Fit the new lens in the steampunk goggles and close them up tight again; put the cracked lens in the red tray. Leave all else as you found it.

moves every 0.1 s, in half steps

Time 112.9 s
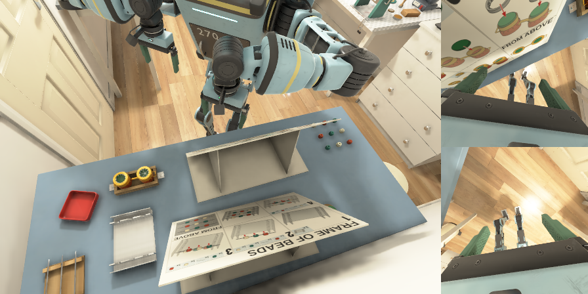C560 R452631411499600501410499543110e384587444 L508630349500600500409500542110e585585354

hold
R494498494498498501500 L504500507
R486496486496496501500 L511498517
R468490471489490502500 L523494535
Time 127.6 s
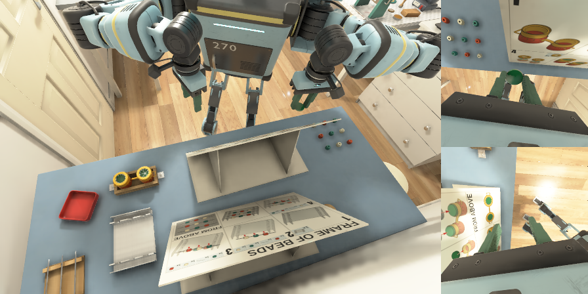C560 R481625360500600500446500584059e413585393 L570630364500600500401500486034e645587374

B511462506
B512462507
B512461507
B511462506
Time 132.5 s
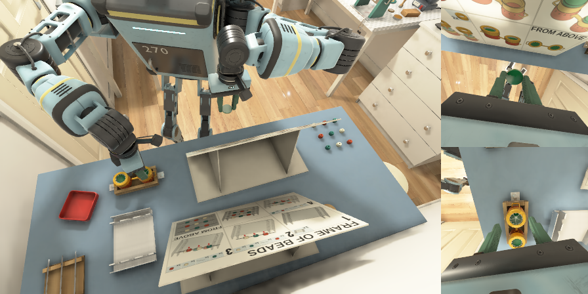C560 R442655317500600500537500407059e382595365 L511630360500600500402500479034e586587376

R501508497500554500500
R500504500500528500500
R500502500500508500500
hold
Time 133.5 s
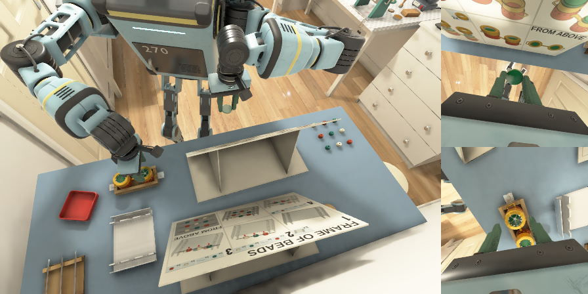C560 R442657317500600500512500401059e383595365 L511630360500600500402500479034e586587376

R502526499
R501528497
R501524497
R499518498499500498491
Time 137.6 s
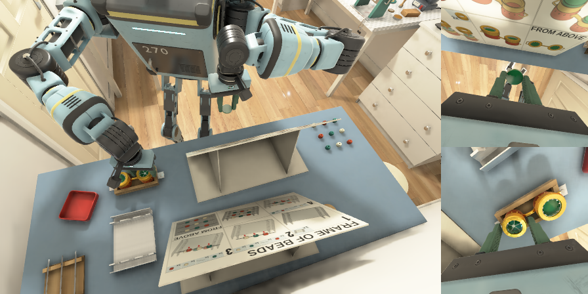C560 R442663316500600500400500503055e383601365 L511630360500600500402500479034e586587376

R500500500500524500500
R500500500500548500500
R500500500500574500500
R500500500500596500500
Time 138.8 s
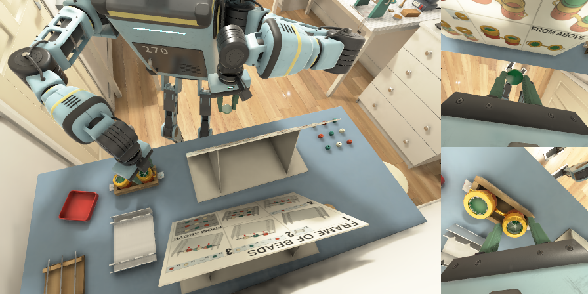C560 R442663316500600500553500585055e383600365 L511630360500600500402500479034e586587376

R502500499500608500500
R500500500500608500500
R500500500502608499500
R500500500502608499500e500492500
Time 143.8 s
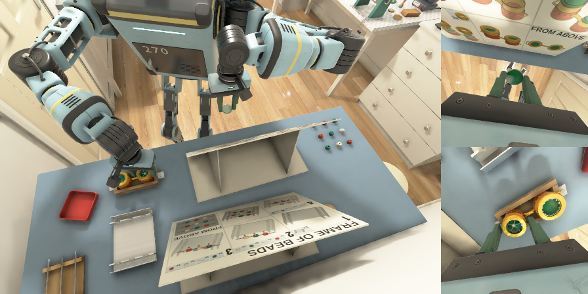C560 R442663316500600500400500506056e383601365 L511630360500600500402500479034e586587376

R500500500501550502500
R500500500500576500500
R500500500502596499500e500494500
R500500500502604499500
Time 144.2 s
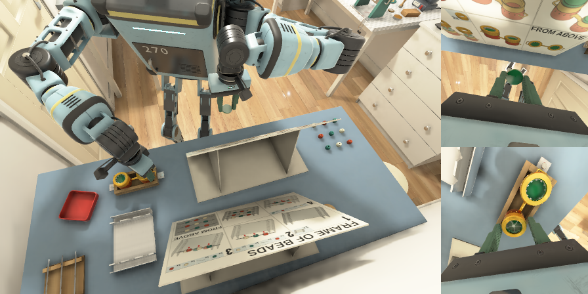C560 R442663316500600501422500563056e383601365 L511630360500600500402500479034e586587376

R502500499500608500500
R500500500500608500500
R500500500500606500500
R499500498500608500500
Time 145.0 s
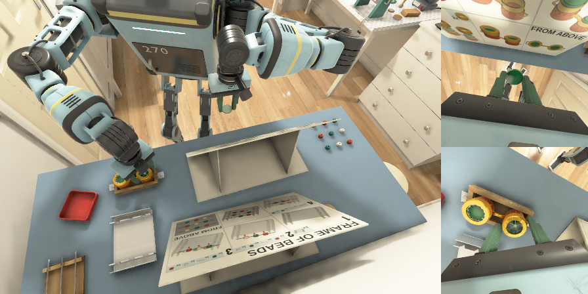C560 R442663316500600500569500572056e383600365 L511630360500600500402500479034e586587376

R500500500502606499500
R500500500502608499500
R500500500501608502500
R500498500501608502500
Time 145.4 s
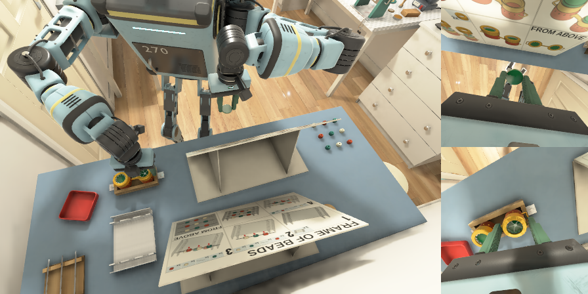C560 R442663316500600500600500498056e383600365 L511630360500600500402500479034e586587376

R500500500502608499500
R500500500502606499500
R500500500500608500500
R500500500500608500500e502490499
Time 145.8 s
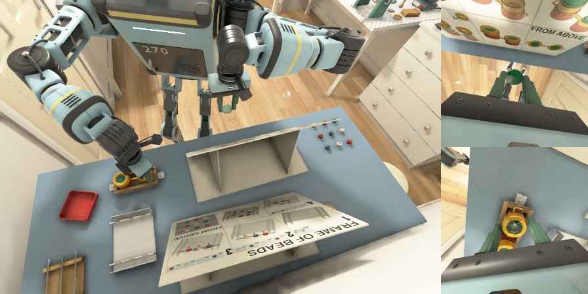C560 R442663316500600500566500425056e383600365 L511630360500600500402500479034e586587376

R500500500500604500500
R500500500500584500500
R500502500502560499500
R500500500502532499500
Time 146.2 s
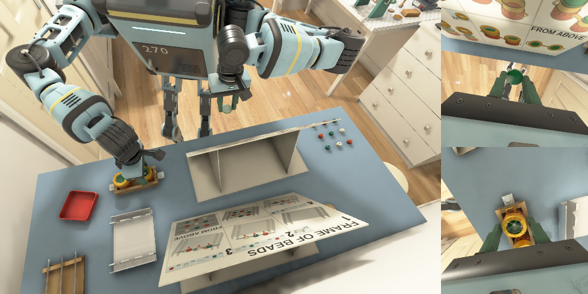C560 R442663316500600500516500401056e383598365 L511630360500600500402500479034e586587376

hold
hold
R500500500500500500489
hold
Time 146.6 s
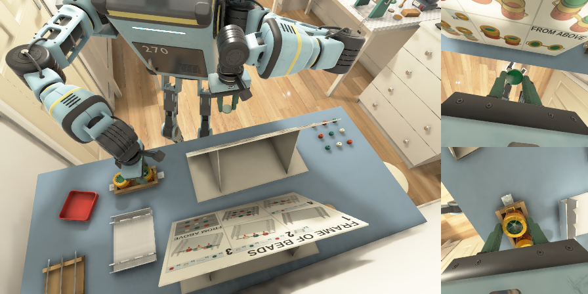C560 R442663316500600500514500401048e383599365 L511630360500600500402500479034e586587376

hold
hold
R500500500500498500500
R500500500500490500500
R500500500500476500500
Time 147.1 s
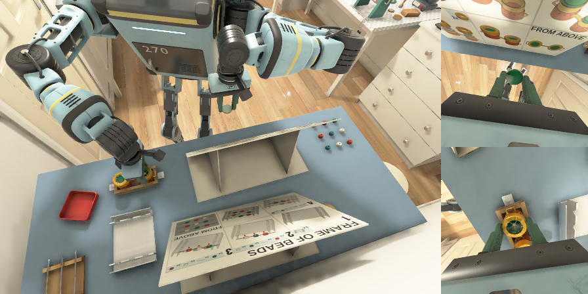C560 R442663316500600500520500402048e383599365 L511630360500600500402500479034e586587376

R500500500498442501500
R500500500498408501500
R500500500500394500500
R500500500500392500500
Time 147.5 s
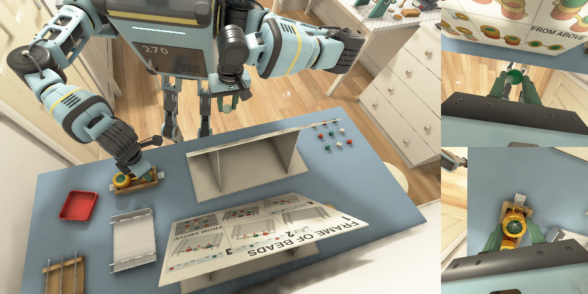C560 R442663316500600500577500436048e383599365 L511630360500600500402500479034e586587376

R500500500498392501500
R500500500497392499500
R500500500499392498500
R500500500500390500500
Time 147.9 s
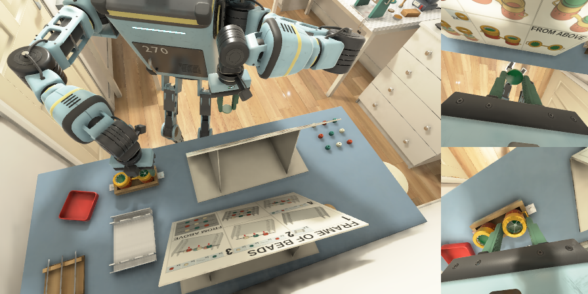C560 R442663316500600500599500514048e383600365 L511630360500600500402500479034e586587376

R500500500498390501500
R500500500499392498500
R500500500499392498500
R500500500498392501500
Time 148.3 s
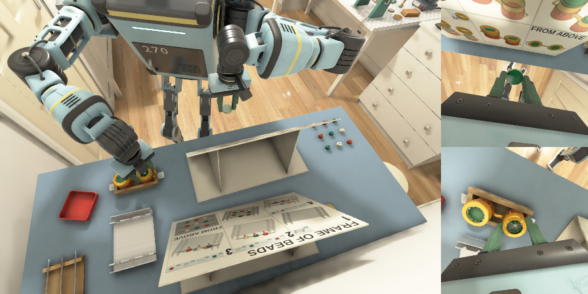C560 R442663316500600500556500583048e383600365 L511630360500600500402500479034e586587376

R502500499498392501500
R502500499500392500500
R500500500500392500500
R500500500499392498500
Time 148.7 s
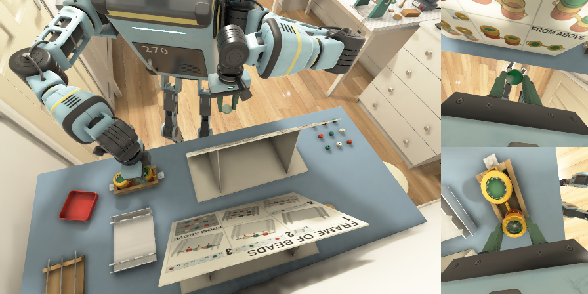C560 R442663316500600500477500597048e383601365 L511630360500600500402500479034e586587376

R500500500499390498500
R500500500498390501500
R500500500498392501500
R500500500500394500500
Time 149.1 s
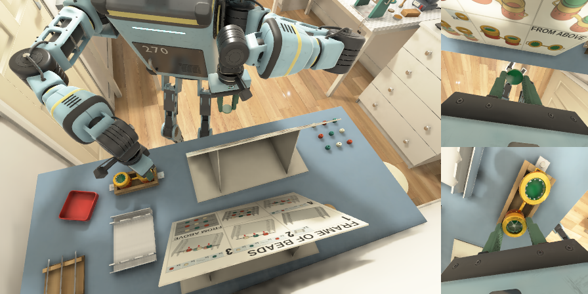C560 R442663316500600500413500548048e383601365 L511630360500600500402500479034e586587376

R499500498500404500500
R500500500499422498500
R500496500499456498500
R500492500500486500490
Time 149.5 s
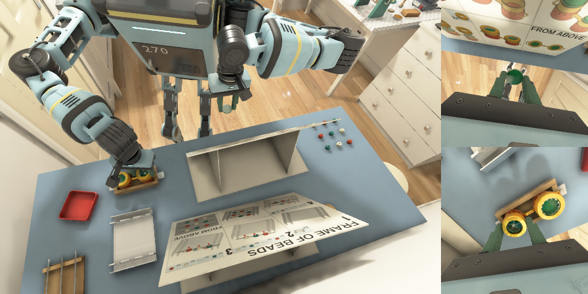C560 R442662316500600500400500503048e383601365 L511630360500600500402500479034e586587376

R500490500
R500492500
R500494500
hold
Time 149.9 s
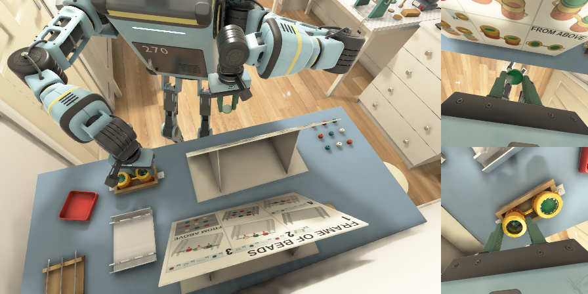C560 R442661316500600500400500503047e383600365 L511630360500600500402500479034e586587376

hold
hold
R500488500
R496472501e496478501
R474458501
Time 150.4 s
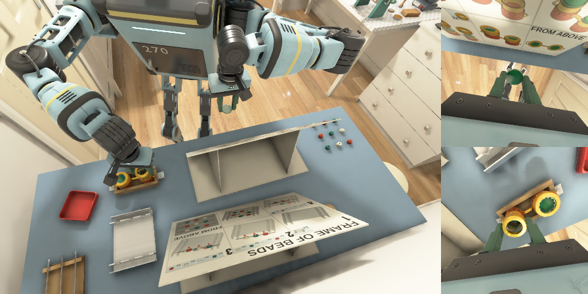C560 R442658316500600500400500504047e383598365 L511630360500600500402500479034e586587376

R446456502
R417472502500500500500
R400490504
R391500505
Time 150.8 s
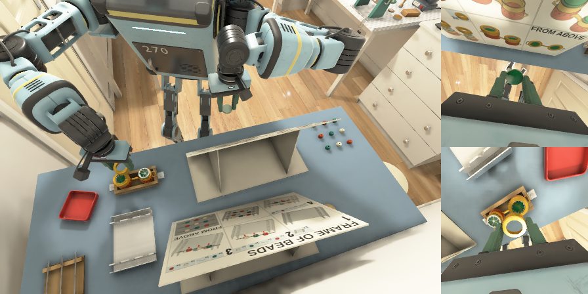C560 R425652317500600500400500503047e368595369 L511630360500600500402500479034e586587376

R390500504
R392500504
R392502504
R395514505
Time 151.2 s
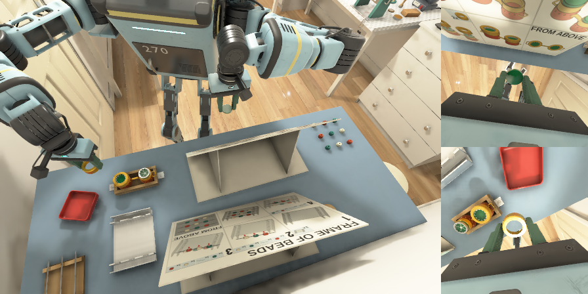C560 R401652318501600500400501503047e352595377 L511630360500600500402500479034e586587376

R404530504e448508537
R437556503499500503500
R471576500
R493574500
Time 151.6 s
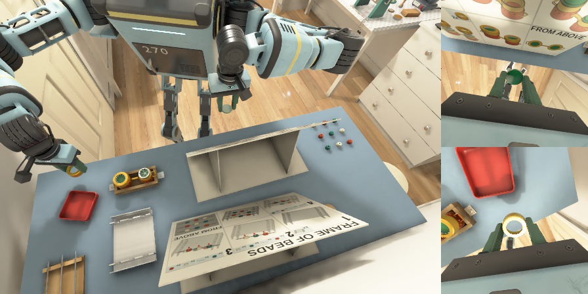C560 R387663319500600500400500503047e345600382 L511630361500600500402500479034e586588376

R500558500
R500538500
R500522500499500498511
R500510500
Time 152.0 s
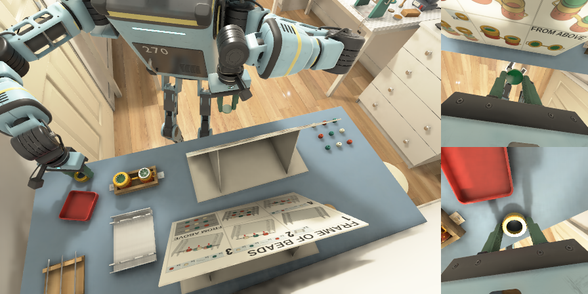C560 R386673319500600500400500503057e345605382 L511630360500600500402500479034e586587376

hold
hold
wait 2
R500488500
R503474501
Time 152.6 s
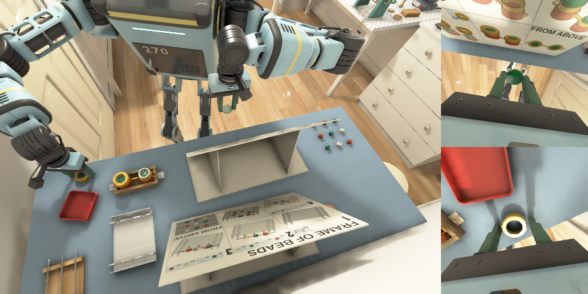C560 R386672319500600500400500503058e345604382 L511630360500600500402500479034e586588376

R507452500
R512434499
R532426498
R558430497500500500496
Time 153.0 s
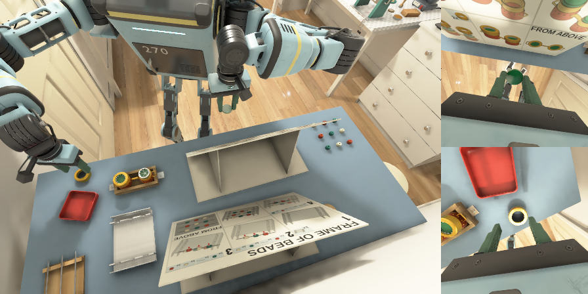C560 R390659319500600500400500504058e346599381 L511630360500600500402500479034e586588376

R580452497e544470468
R592474497
R598490495
R600498496502500499496
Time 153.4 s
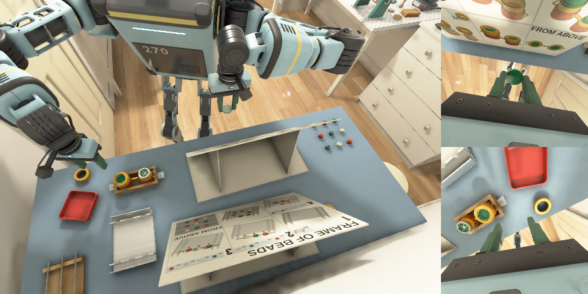C560 R409652318500600500400500504054e357594374 L511630360500600500402500479034e586587376

R600500496
R599500497
R596500496
R589502496500500500497
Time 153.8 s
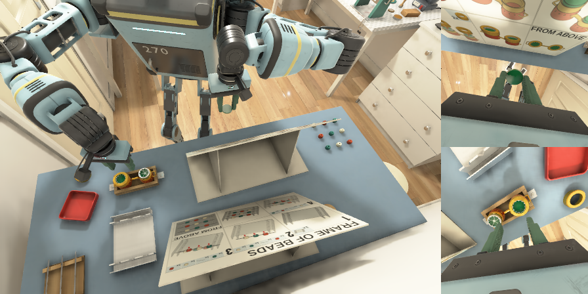C560 R431652317500600500400500504050e374595367 L511630360500600500402501479034e586587376

R567514496
R542526498
R522526500
R507520500
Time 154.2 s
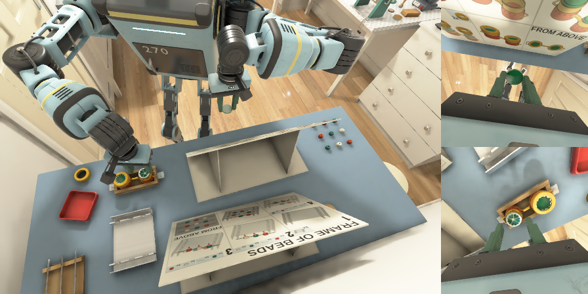C560 R442656316500600501400500504047e383597365 L511630360500600500402500479034e586587376

hold
hold
hold
hold
hold
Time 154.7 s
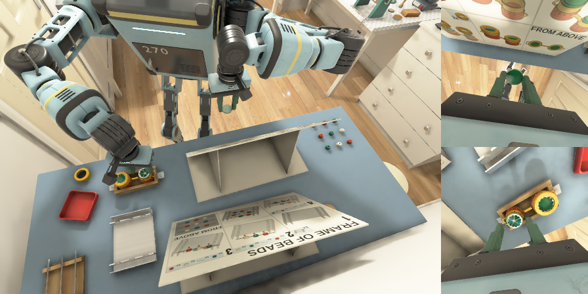C560 R442657316500600500400500504047e383598365 L511630360500600500402500479034e586587376

R500510500
R500520500
R501522502
R500518500500500500497
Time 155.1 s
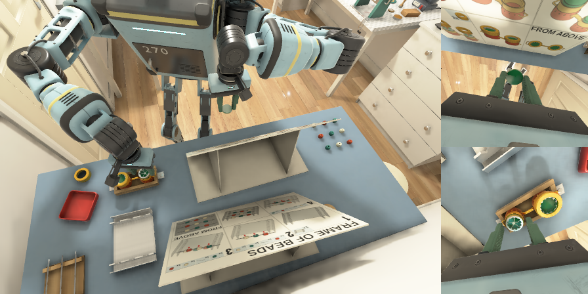C560 R442661317500600500400500504047e383600365 L511630360500600500402500479034e586587376

R500510500500498500500
R500502500500496500497
hold
R500500500500498500497
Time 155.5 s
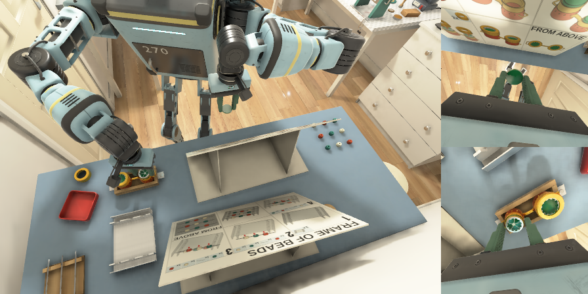C560 R442662316500600500400500502039e383601365 L511630360500600500402500479034e586587376

hold
R500500500500500500497
hold
R500500500500500500497
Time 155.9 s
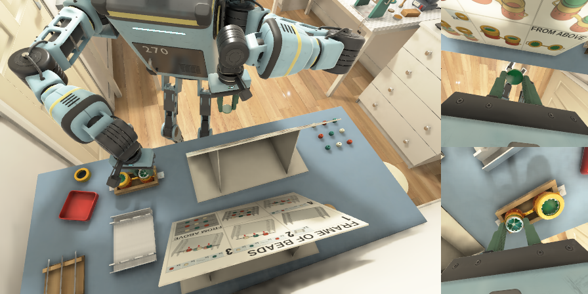C560 R442662316500600500400500501035e383601365 L511630360500600500402500479034e586587376

hold
R500500500500500500497
hold
R500498500
R500488500500500500497
R496476501
R476468504
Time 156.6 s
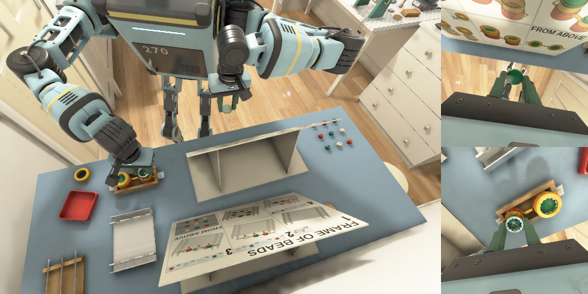C560 R442659316500600500400500501035e383599365 L511630360500600500402500479034e586587376

R453464509
R428476514
R408492518e417486527
R401500520500500500500
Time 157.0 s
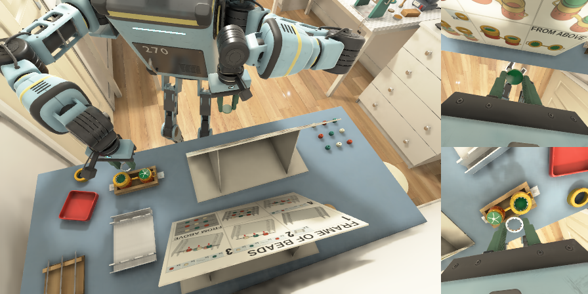C560 R427654320500600500400500501035e368596369 L511630360500600500402500479034e586588376

R402502519
R407516519
R417534517
R446556509
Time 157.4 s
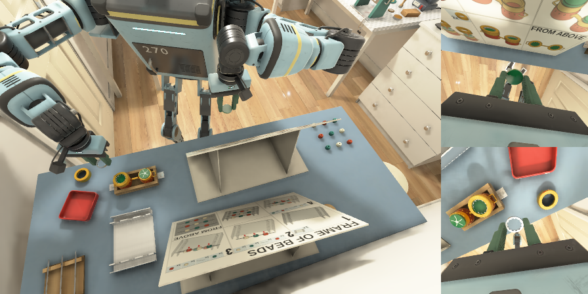C560 R407658324500600500400500501035e352597377 L511630361500600500402500479034e586588376

R478570503
R496564501
R500548500
R500532500
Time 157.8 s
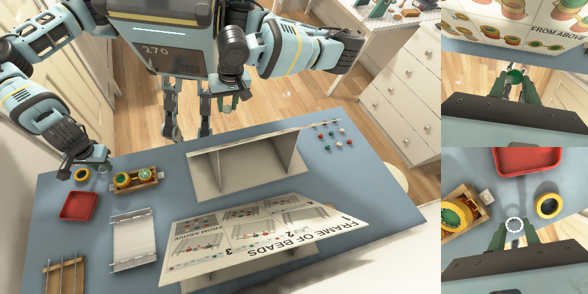C560 R404671324500600501400500501035e351604378 L511630360500600500402500479034e586588376

R500520500498500501512
R500508500
hold
R500502500
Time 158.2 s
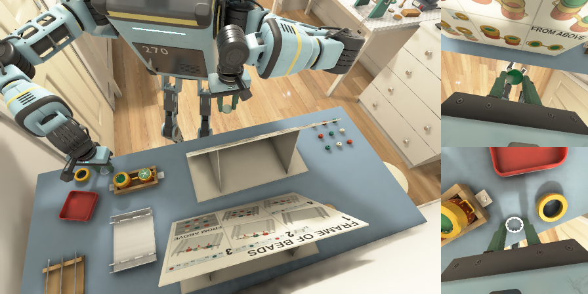C560 R404674324500600500400500501035e351605378 L511630360500600500402500479034e586587376

hold
hold
hold
hold
R500488500
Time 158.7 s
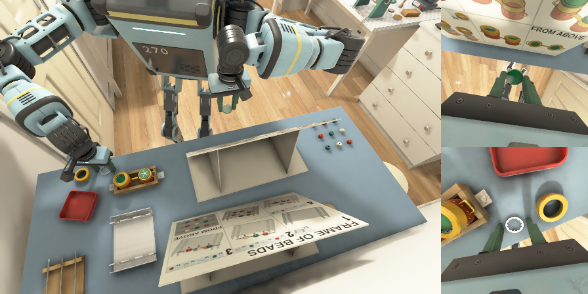C560 R404674324499600500400499501047e351605378 L511630360500600500402500479034e586588376

R502472499
R506448498
R518430498e509460492
R543426493
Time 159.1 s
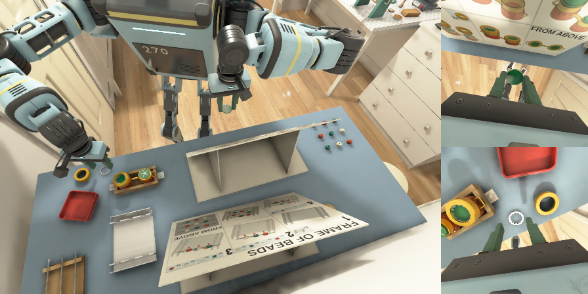C560 R406663324500600500400500501047e351600377 L511630360500600500402500479034e586588376

R570438487
R589464482
R598486481
R598496481
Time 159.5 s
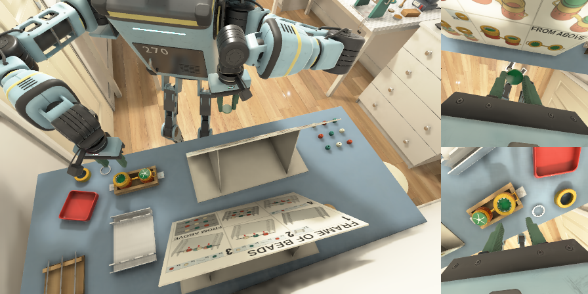C560 R424654320499600500400499501047e366596370 L511630360500600500402500479034e586588376

R593500481
R577508485
R557512488
R530516494
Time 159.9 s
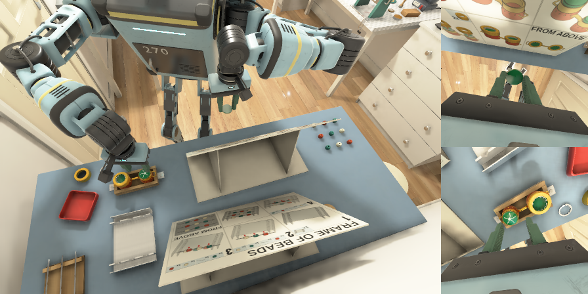C560 R441656317499600500400499501047e382597365 L512630360500600500402500479034e586588376

R511518498
R502512499
R500504500502500499500
hold
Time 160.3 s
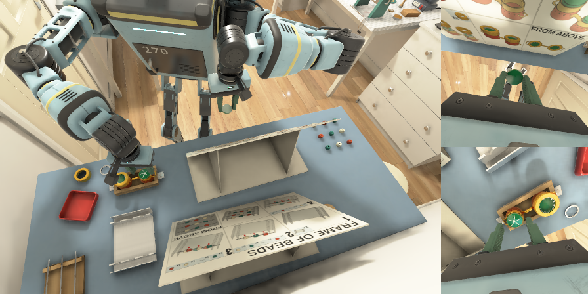C560 R442658316500600500400500501047e383598365 L511630360500600500402500479034e586588376

hold
hold
R498510501
R498518501
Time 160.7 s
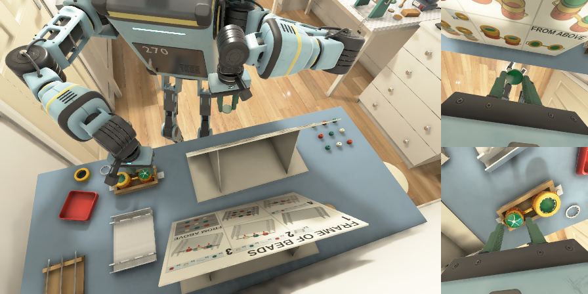C560 R442660317500600501400500501047e383599365 L511630360500600500402500479034e586588376

R499522503
R501518502500500500497
R500510500
R500504500497500499497
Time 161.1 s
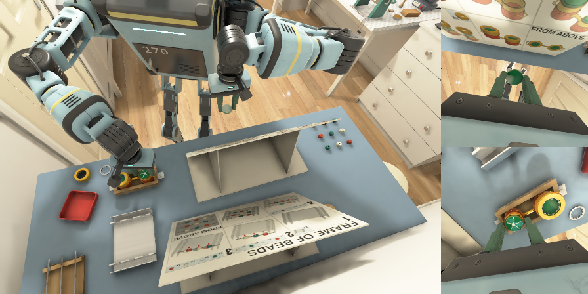C560 R442663317500600500400500501043e383601365 L511630360500600500402500479034e586588376

R500504500499500498497
R500504500500500500500
R500504500500498500497
R500502500500496500500
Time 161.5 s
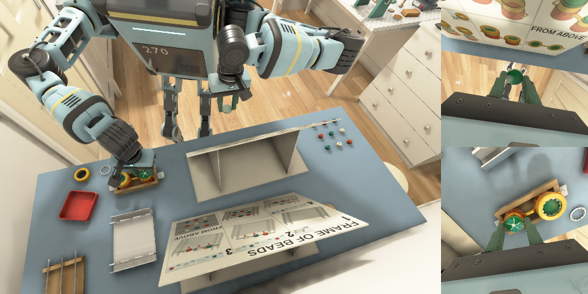C560 R442663317500600500400500500041e383601365 L511630360500600500402500479034e586588376

R500502500500498500497
hold
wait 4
R500502500500500500504
hold
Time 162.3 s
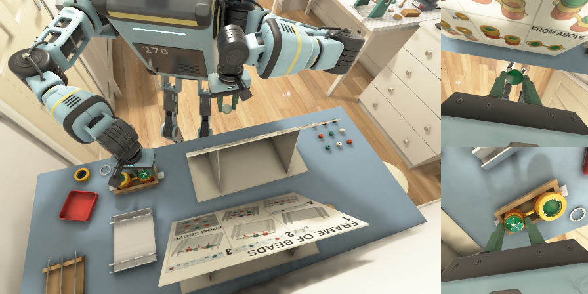C560 R442664317500600500400500500044e383601365 L511630360500600500402500479034e586588376

hold
hold
R500496500
R500494500
R500494500500500500497
